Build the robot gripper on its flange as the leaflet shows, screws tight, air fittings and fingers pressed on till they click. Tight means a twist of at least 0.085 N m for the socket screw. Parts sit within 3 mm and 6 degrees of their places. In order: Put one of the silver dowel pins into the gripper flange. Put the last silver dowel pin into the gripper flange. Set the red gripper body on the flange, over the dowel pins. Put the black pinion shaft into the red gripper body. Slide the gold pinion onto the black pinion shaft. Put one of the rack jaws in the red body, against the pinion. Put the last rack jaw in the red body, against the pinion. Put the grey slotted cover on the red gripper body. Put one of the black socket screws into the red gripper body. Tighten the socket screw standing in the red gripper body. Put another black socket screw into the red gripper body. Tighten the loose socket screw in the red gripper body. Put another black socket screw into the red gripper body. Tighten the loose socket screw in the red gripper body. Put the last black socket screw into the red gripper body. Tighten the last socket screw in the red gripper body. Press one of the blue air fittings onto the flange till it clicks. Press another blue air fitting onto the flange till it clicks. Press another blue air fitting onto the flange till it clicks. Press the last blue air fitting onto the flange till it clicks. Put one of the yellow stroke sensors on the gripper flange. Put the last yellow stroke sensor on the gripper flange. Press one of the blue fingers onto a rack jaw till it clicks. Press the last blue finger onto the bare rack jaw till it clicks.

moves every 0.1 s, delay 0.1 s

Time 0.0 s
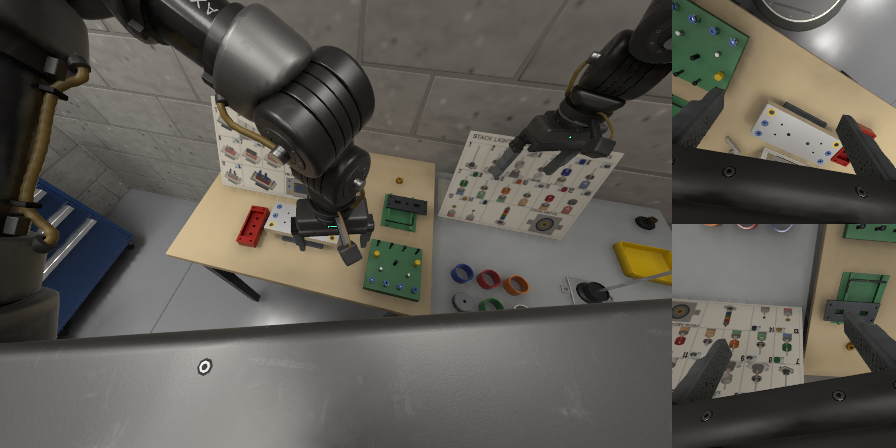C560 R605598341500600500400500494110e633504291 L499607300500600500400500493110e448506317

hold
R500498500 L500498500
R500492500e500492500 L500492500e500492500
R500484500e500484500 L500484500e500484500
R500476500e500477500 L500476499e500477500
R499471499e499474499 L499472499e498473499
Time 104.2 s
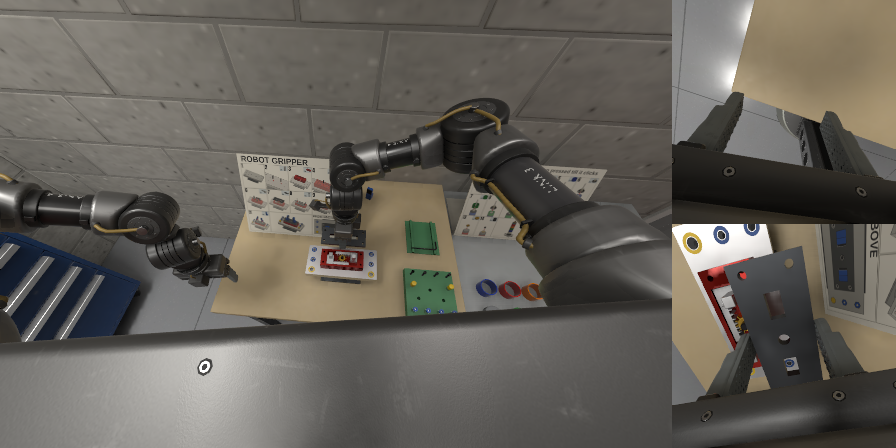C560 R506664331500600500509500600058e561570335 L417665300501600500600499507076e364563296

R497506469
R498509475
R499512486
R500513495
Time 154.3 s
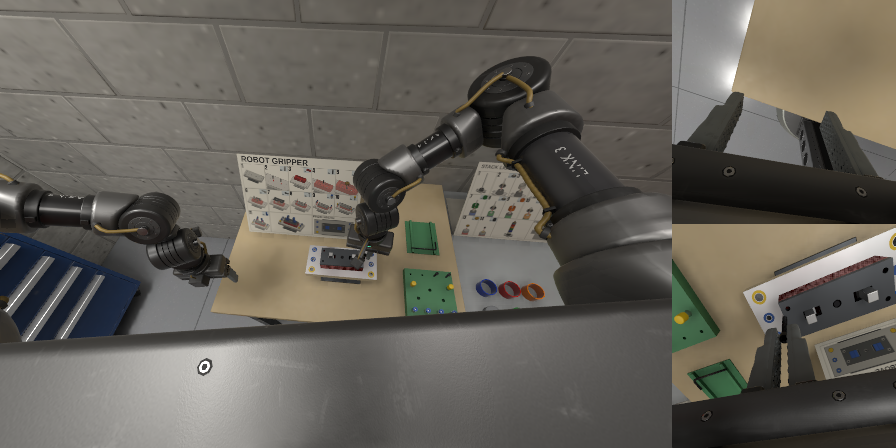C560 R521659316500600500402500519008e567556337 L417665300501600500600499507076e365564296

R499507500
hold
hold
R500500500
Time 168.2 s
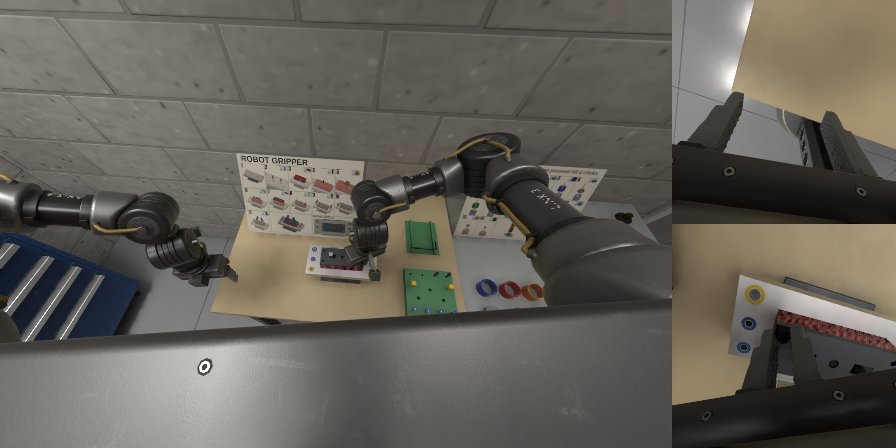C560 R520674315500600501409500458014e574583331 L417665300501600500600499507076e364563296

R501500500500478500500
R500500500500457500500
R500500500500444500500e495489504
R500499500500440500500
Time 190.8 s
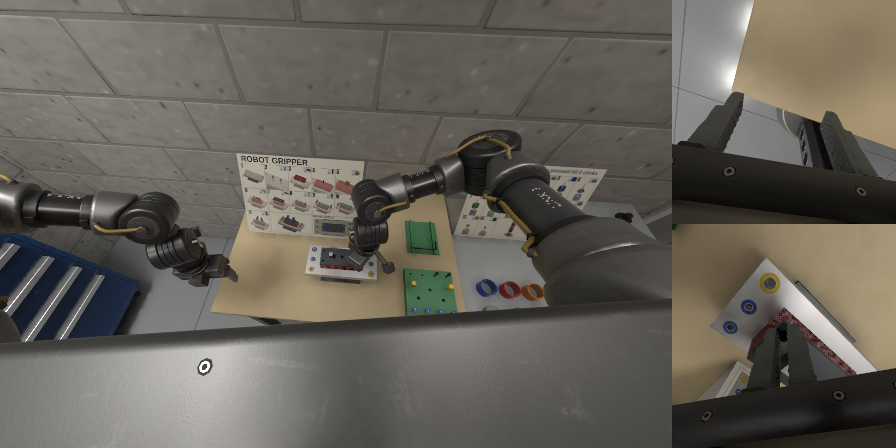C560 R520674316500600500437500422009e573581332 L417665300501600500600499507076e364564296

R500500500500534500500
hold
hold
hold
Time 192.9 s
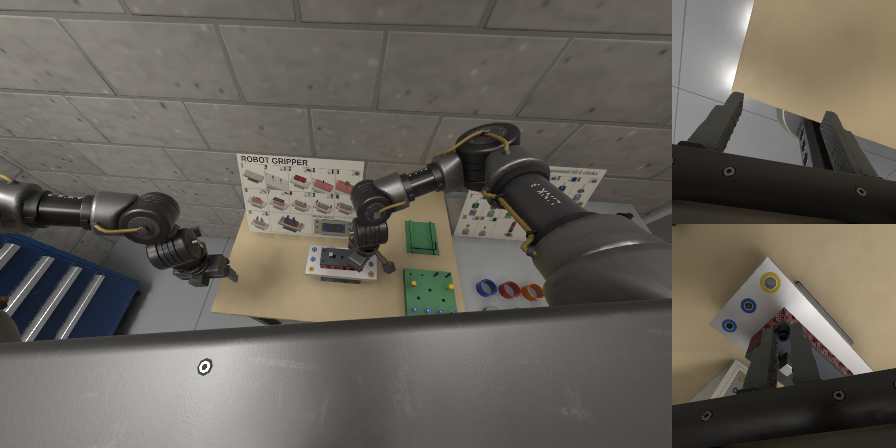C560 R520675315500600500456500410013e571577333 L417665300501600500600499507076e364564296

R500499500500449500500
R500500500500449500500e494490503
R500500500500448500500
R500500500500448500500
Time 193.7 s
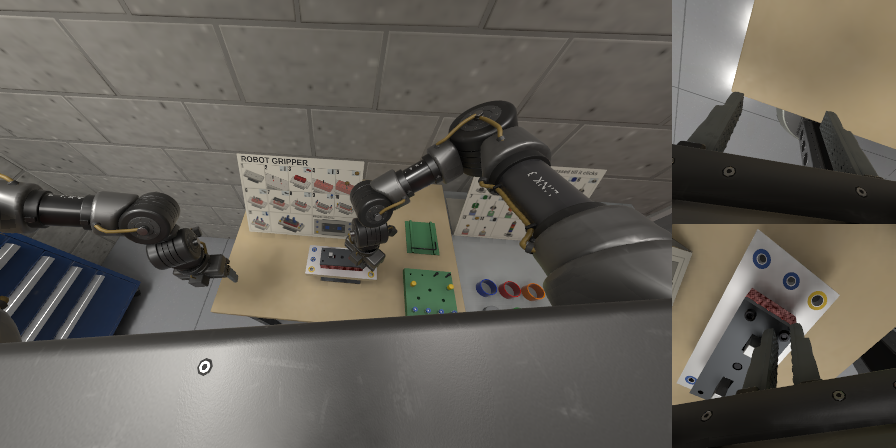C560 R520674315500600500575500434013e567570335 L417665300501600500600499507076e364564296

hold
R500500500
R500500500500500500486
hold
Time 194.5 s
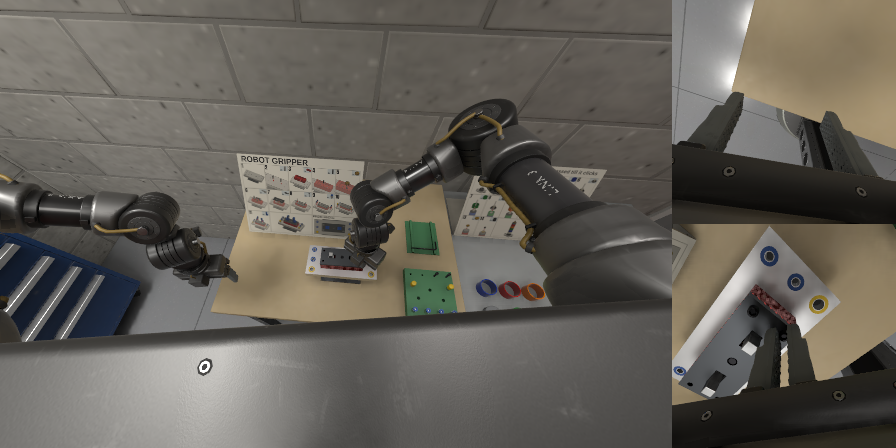C560 R520675316500600500577500436008e567570335 L417665300501600500600499507076e364564296

R500500500500538500500
R500500500500533500500
R500500500500515500500
hold
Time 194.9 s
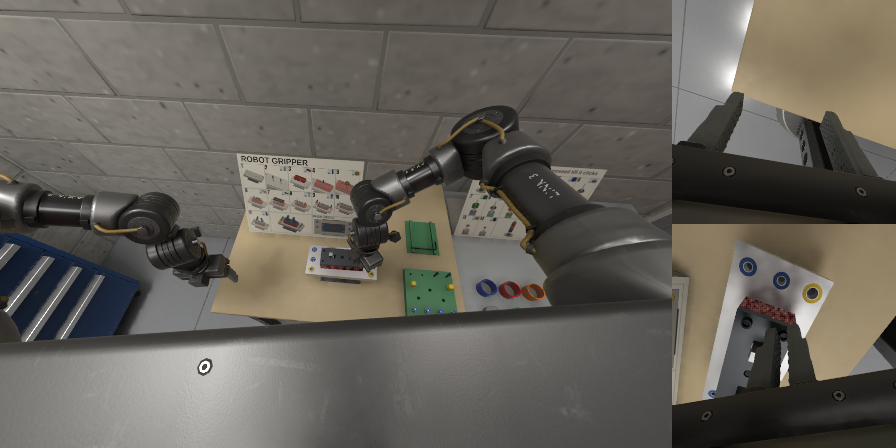C560 R520674316500600500547500412009e569573335 L417665300501600500600499507076e364564296

hold
R500500500500521500500
R500500500500539500500e504507498
R500500500501534500500
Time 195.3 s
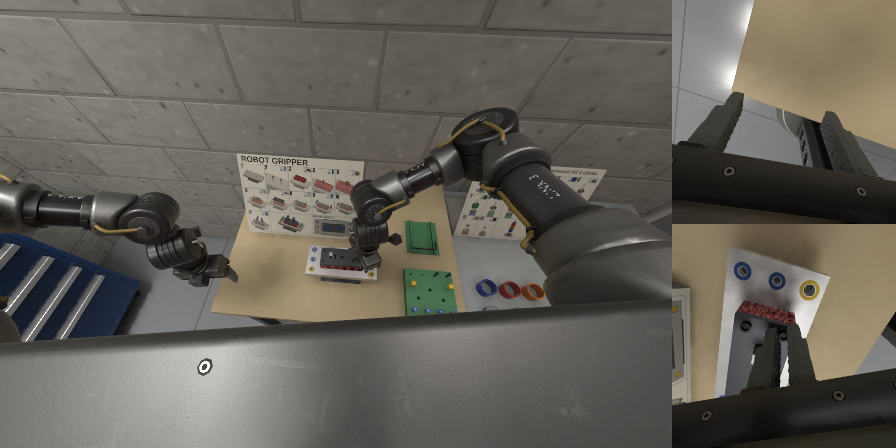C560 R520674316500600500524500403009e570574334 L417665300501600500600499507076e364564296

R500500499501516500500
hold
hold
hold
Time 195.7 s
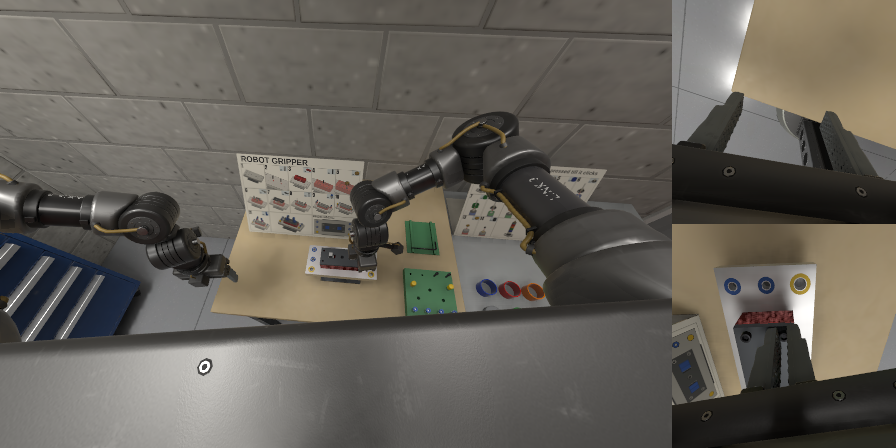C560 R520674316500600501510501401008e570575334 L417665300501600500600499507076e364564296

R500500499499500500514
hold
hold
R500500500
hold
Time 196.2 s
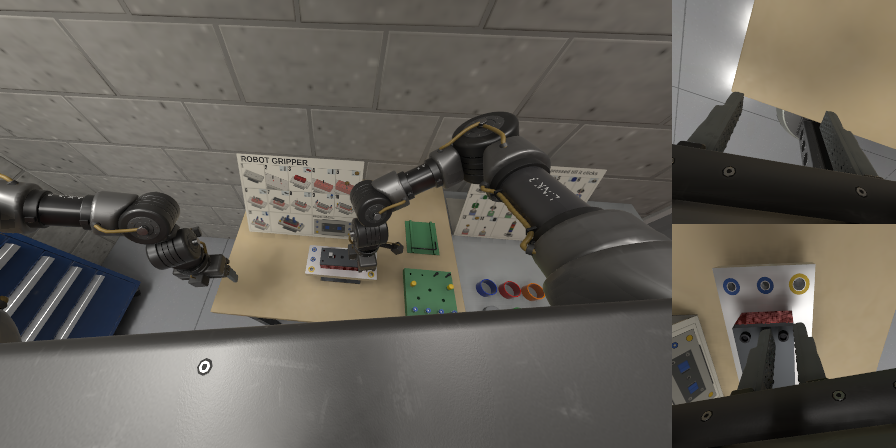C560 R520674315500600500510500401022e570575334 L417665300501600500600499507076e364564296

hold
R500496500
R500490500
R506487499500496500500
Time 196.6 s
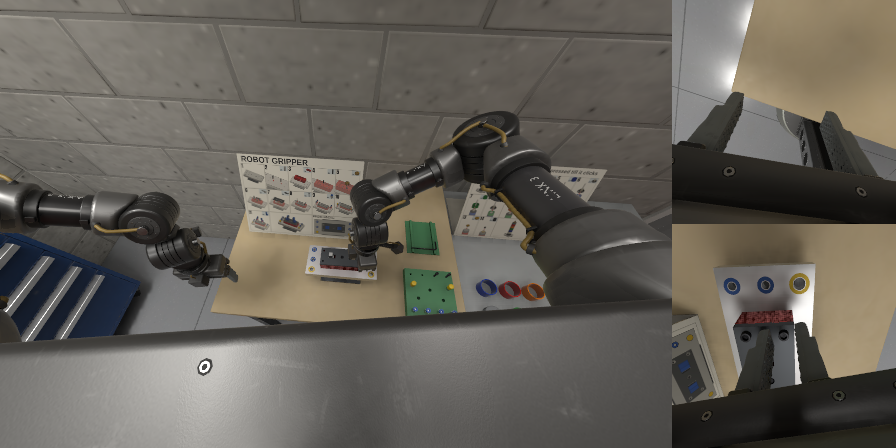C560 R520673316500600500510500401022e570574334 L417665300501600500600499507076e364564296

R516490499500490500500
R532498498500481500500e529492499
R548505498500472500500e544495495
R559510497500465500500e556496491
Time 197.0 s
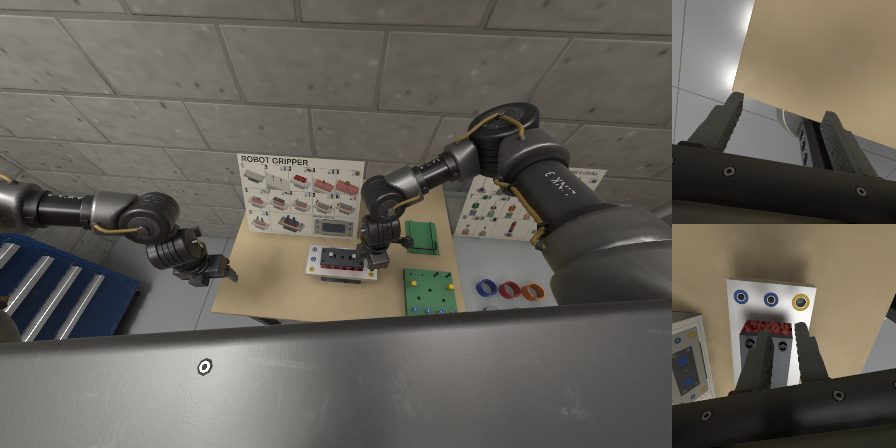C560 R531671315500600500533500406022e580571334 L417665300501600500600499507076e365564296

R564512497500461500500
R563512496500461500500e568506476
R563512496500461500500e570507469
R562512496500461500500e570508462
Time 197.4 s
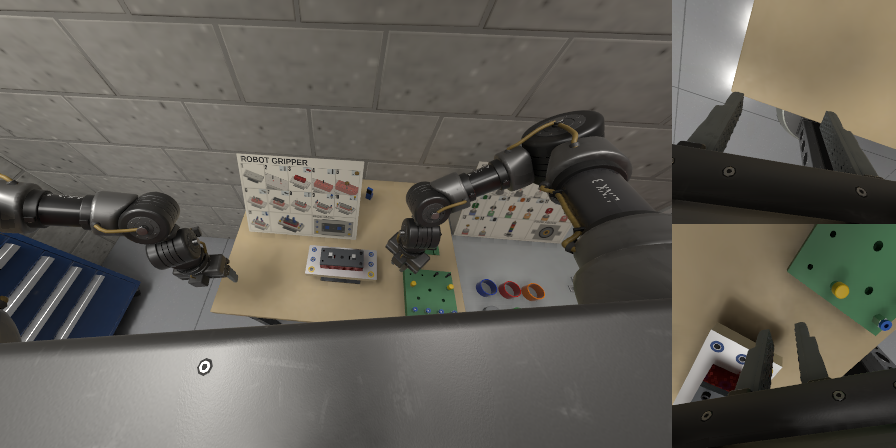C560 R556676314500600500576500435022e606572325 L417665300501600500600499507076e364564296

R563512496500461500500e563502460
R558511497500464500500e556501459
R551510498500468500500e546501461
R538511498500476500500
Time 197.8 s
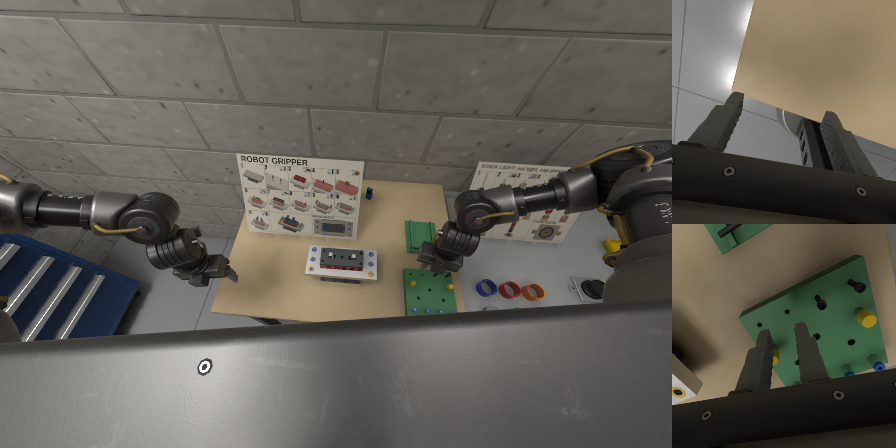C560 R576680313500600500596500473022e623572314 L417665300501600500600499507076e364564296

R523513498501485500500
R511515500501493500500
R503515500
R500511501
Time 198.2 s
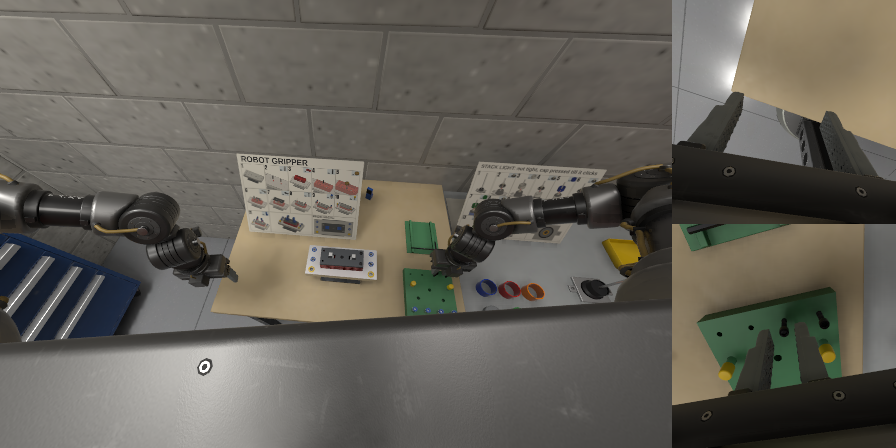C560 R585686312500600501600500492022e632575305 L417665300501600500600499507076e364564296

R499505499500500500500
hold
hold
hold
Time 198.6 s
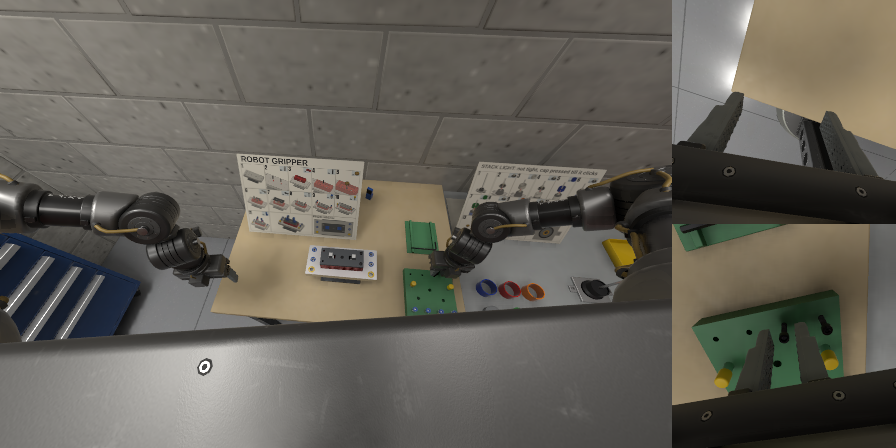C560 R585687312500600500600500492022e631576305 L417665300500600500600499507076e364564296

R500500501500500500478
hold
hold
hold
hold
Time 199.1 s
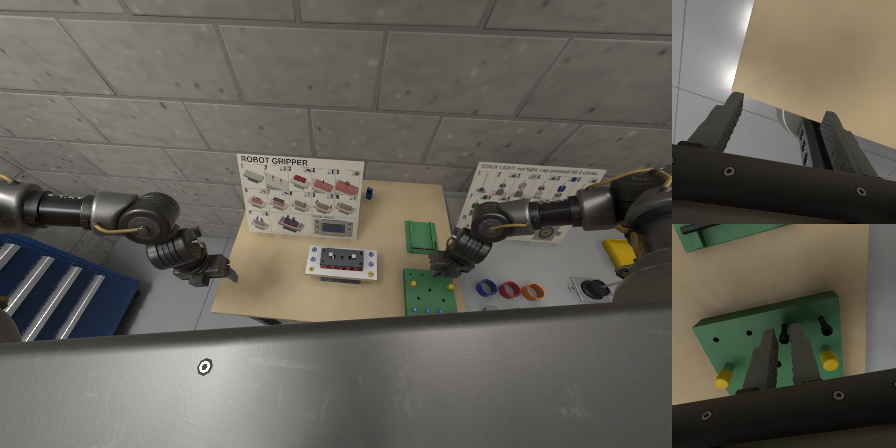C560 R585687312500600500600500492008e631576305 L417665300501600500600499507076e364564296

hold
R500499499
R500492499
R500483500
R500474500
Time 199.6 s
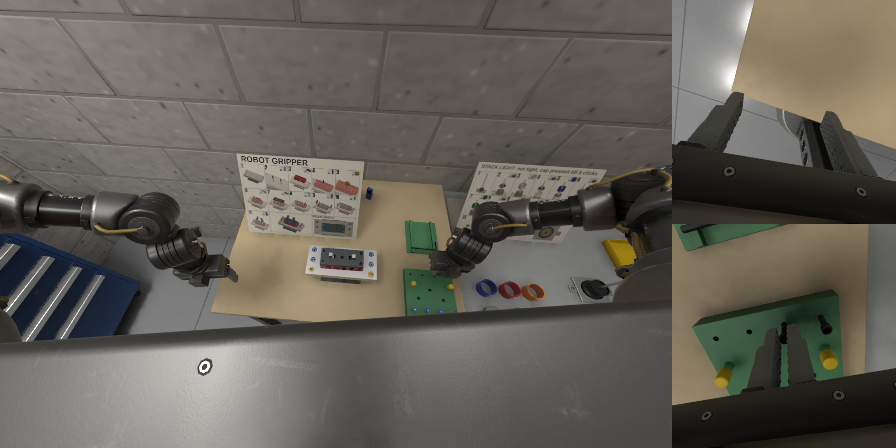C560 R585686312500600501600500492008e632574305 L417665300501600500600499507076e364564296

R498470500500498500500
R489473502500490500500
R477480504499480500500
R464484506499469499500e470493532
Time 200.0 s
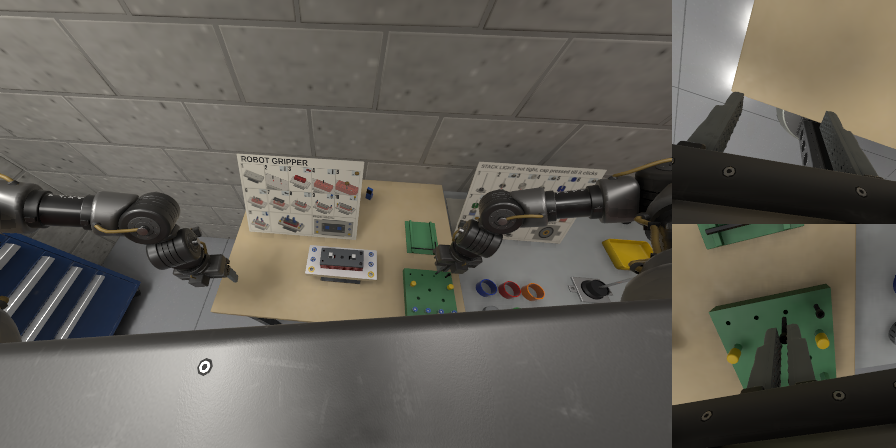C559 R582675313499600501600501500008e632569308 L417665300500600500600500507076e364564296

R457485507500462499500e461493537
R454485508500459499500e456493537
R454486507500459500500e455492533
R453485507500458500500e454491531
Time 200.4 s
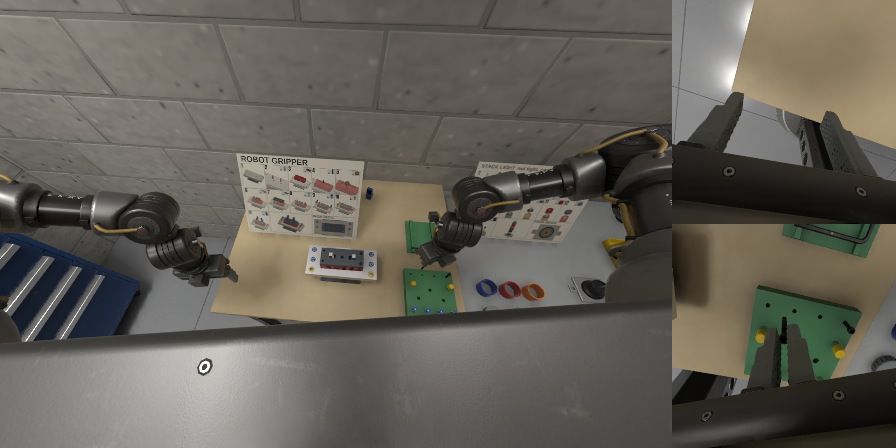C560 R566669315500600500587500549008e616566321 L417665300501600500600499507076e365564296

R454486506500458500500
R453485507500458500500
R453485507500459500500
R454485507500459500500
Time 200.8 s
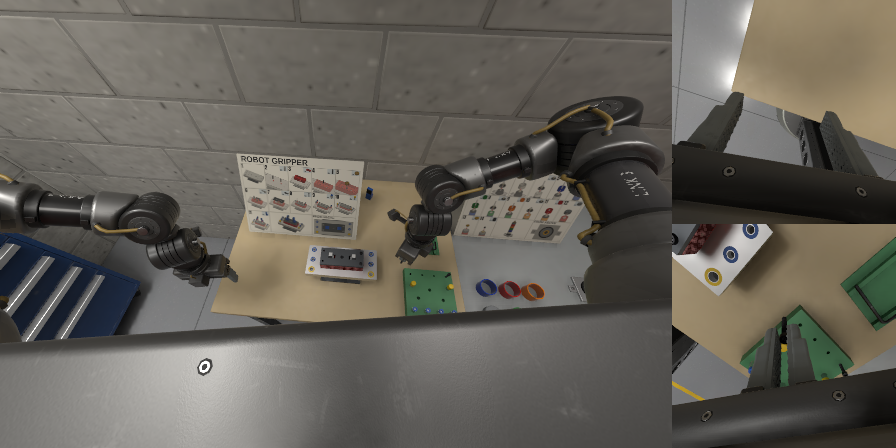C560 R548663318500600501547500588008e597563331 L417665300500600500600500507076e364564296

R454486507500459500500
R454486507500459500500e452484513
R454485507500459500500
R454485507500459500500
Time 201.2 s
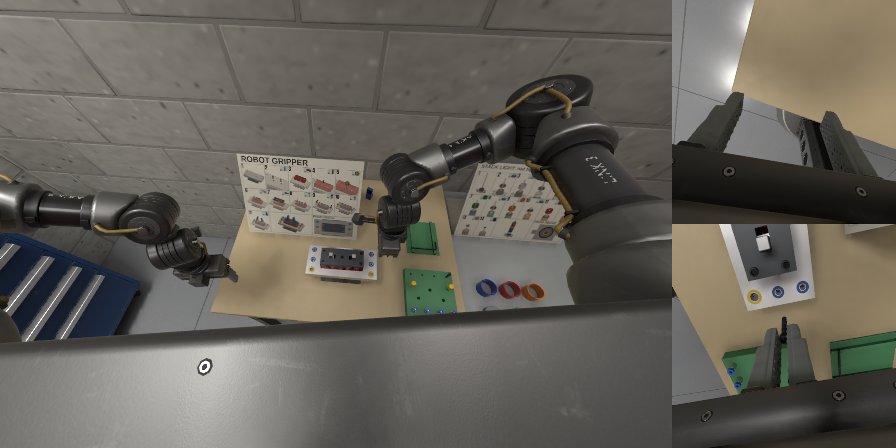C560 R530658321500600501492499600008e578557336 L417665300500600500600500507076e364564296

R454485507500459500500
R453485508500458500500
R454485508500458500500
R454486507500459500500
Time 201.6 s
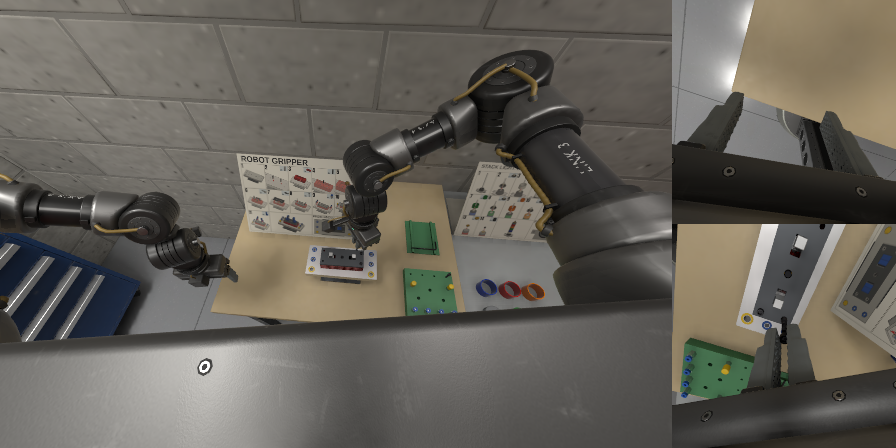C560 R511652324500600500439500580008e560551337 L417665300500600500600500507076e364564296

R455488507500460500500
R460496506500464500500
R468506505500470501500
R481520503500481501500
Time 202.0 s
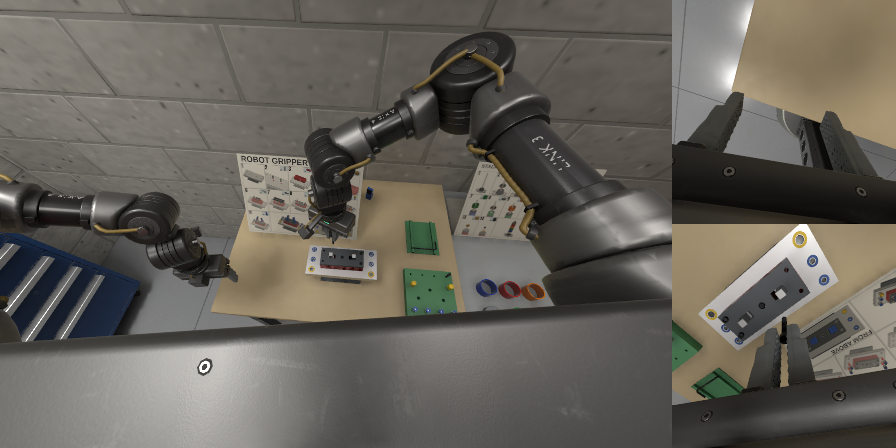C560 R495649327500600500408500539008e545548335 L417665300501600500600499507076e365564296

R491530502501491501500
R499529501
R500520500
R501510500500500500500
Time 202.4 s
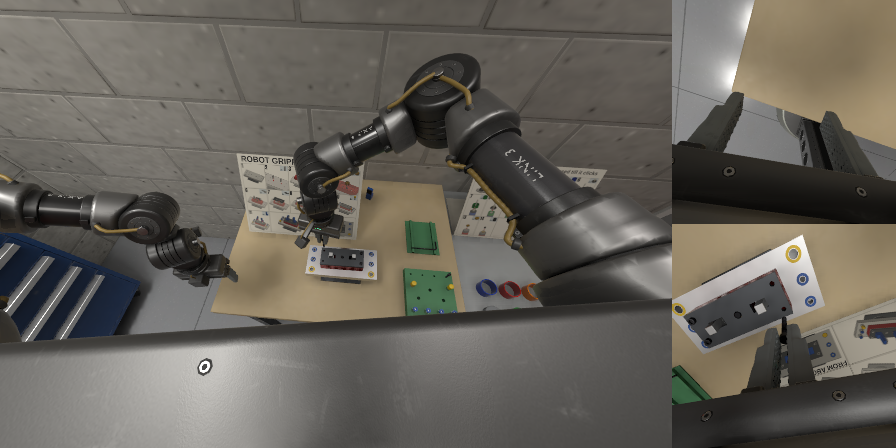C560 R491659327500600500404500527008e541556334 L417665300501600500600499507076e364564296

hold
R500500499
hold
hold
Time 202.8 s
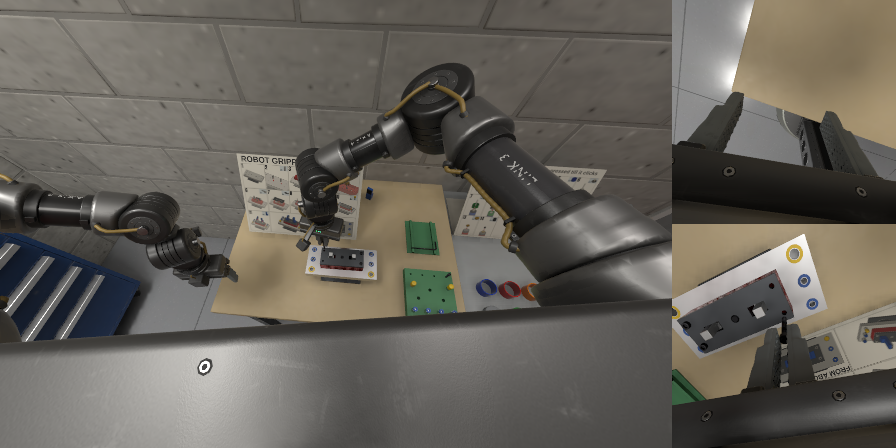C560 R491660327500600500404500527008e541556334 L417665300501600500600499507076e365564296

R500504499
R499507498
R499509497
R499508499
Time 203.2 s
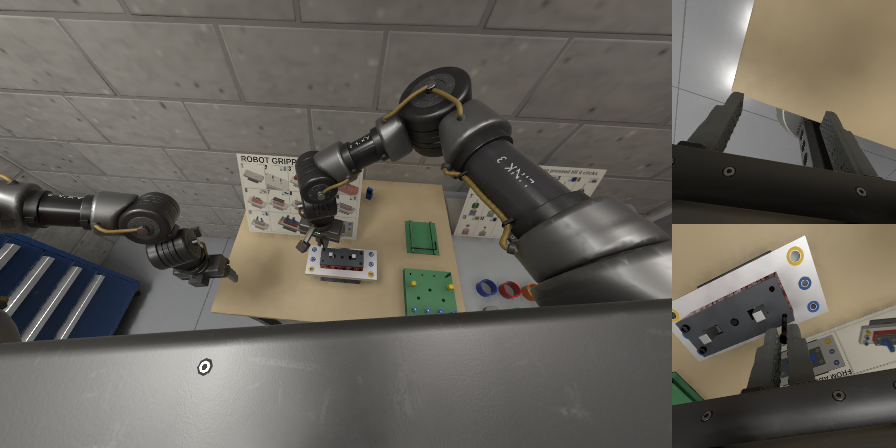C560 R491663326500600500404500527008e540558334 L417665300501600500600499507076e364564296

R500507500
R500507500
R500506500
R500505500
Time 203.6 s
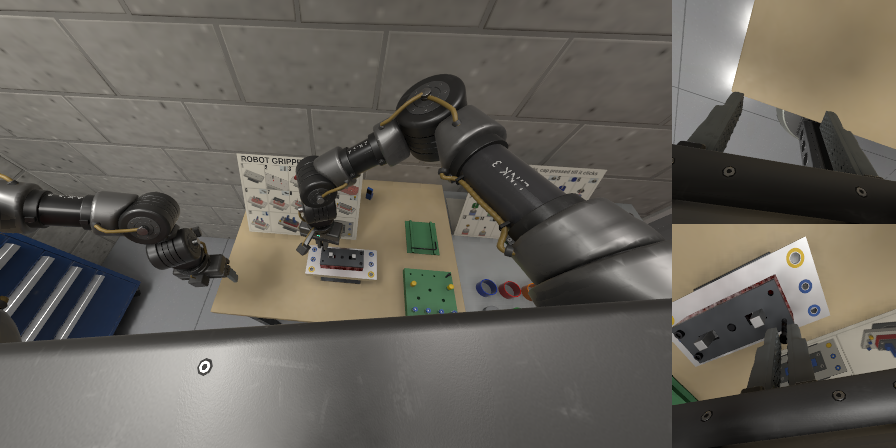C560 R490666326500600500404500527008e540560333 L417665300501600500600499507076e364564296

R500503500
hold
hold
R501500500
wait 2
R500505500
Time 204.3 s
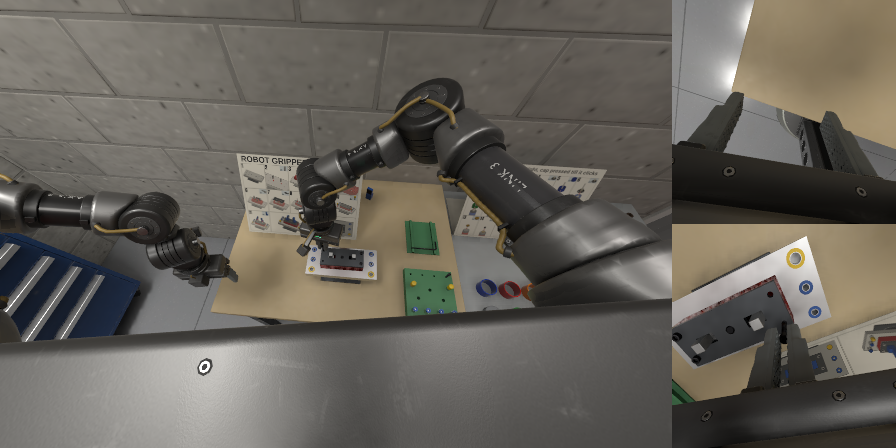C560 R490666326500600500404500527008e540561333 L417665300501600500600499507076e364564296

R500511500
R501516500
R501517500
R501514500
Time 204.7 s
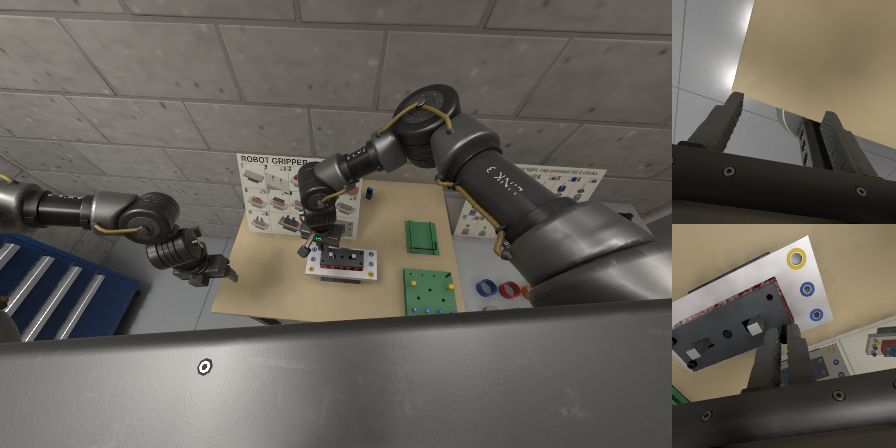C560 R491671327500600500404500527008e539565333 L417665300501600500600499507076e364564296

R500509500500504500500
R500504500500522500500
R500502500500542500500
R500502500500555500500
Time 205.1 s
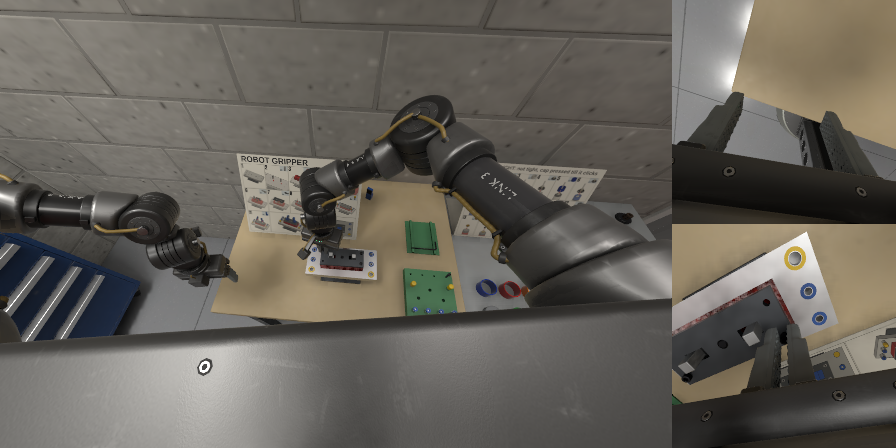C560 R491674327500600501410500543008e540569332 L417665300501600500600499507076e364564296

R500502500500559500500
R500502500500560500500
R500502500500560501500
R500502500500560501500
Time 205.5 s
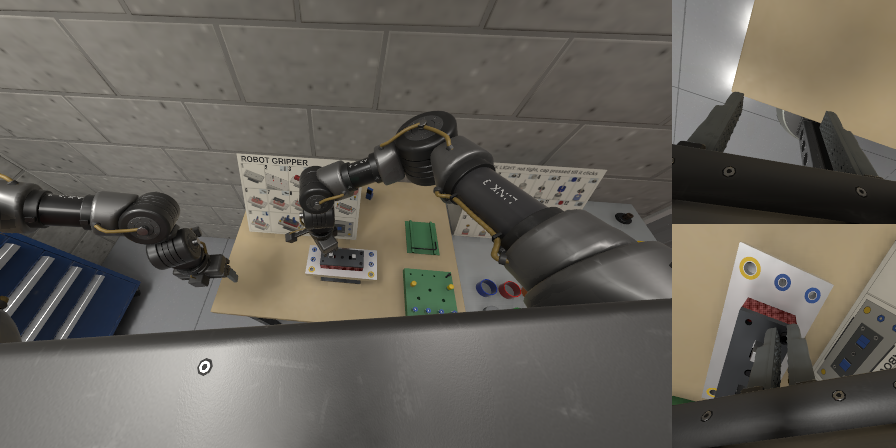C560 R490674327500600501467500594008e543576331 L417665300501600500600499507076e364564296

R501502500500560501500
R501502500499559500500e504512497
R501502499499559500500e502504499
R501502499500559500500e500500500
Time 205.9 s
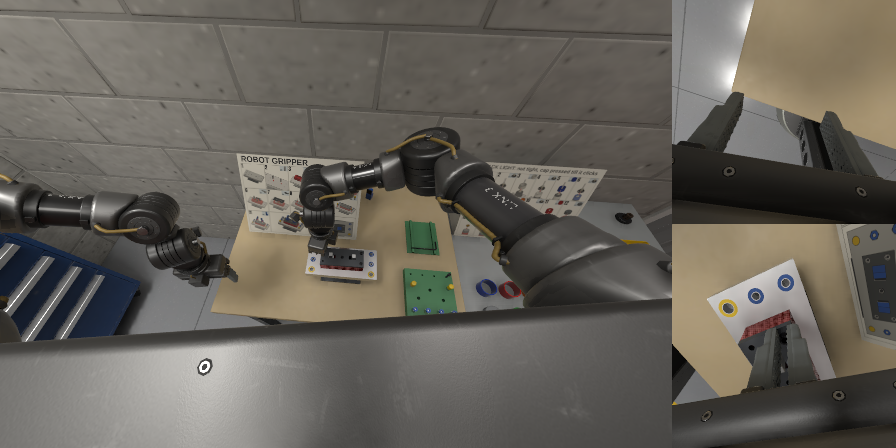C560 R490674328500600500545500589008e545580330 L417665300501600500600499507076e364564296

R501502499500559500500e501501500
R501502499500559500500e501503499
R501502499499559500500e502503499
R501502498499559501500e501500500
